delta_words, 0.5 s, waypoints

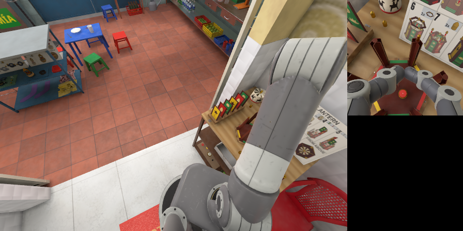R 560 737 381, 38 73 57, 83 0 -56, 0, tips 0 -13 175, 30 111 168, 0 8 178, -30 110 168. Base. Camera 924, 0 86 51, 100 1 0

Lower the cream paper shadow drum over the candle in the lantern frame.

R right 8 up 24 away 12 tipaway 0 open 25t500482501i500511491m500520501r500512491 B500500500
